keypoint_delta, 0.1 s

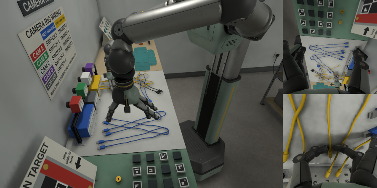R -274 789 1095, -3 99 -16, 39 -14 -91, 11, tips 0 -15 128, 23 102 129, 0 14 130, -23 103 129. L -72 457 442, -1 100 0, -100 -1 -6, 126, tips 0 76 145, 23 -102 129, 0 -74 147, -23 -102 129. Base. Camera 791, -3 62 78, 100 5 0

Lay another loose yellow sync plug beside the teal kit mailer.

R501500500501500495498501504t500501501i500500500m500499501r500499500 L500500500t500500500i500500501r500500501 B500500500
